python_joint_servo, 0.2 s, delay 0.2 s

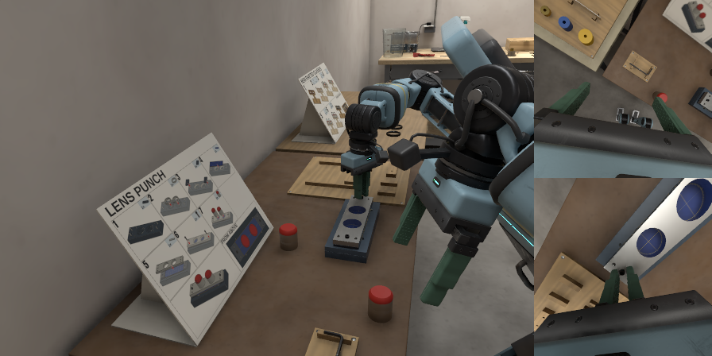R joints 1 115 47 126 113 -86 -74, 403 -320 58, 0 0 -100, 81 58 0, 14. L joints 157 52 -75 111 107 -110 63, 449 255 245, 34 -1 -94, -1 -100 1, 110. Torso joints 285. Base. Camera 606 680 556, 5 -91 -40, -100 -2 -7
right.servo_j([0.022, 2.015, 0.813, 2.194, 1.974, -1.501, -1.293])
right.gripper.move(0.014)
left.servo_j([2.741, 0.913, -1.304, 1.938, 1.871, -1.916, 1.094])
left.gripper.move(0.110)
torso.move(0.285)
base.move(0.000, 0.000, 0.000)

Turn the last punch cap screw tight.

right.servo_j([-0.049, 1.989, 0.899, 2.197, 1.951, -1.537, -2.172])
left.servo_j([2.742, 0.913, -1.303, 1.936, 1.872, -1.917, 1.094])
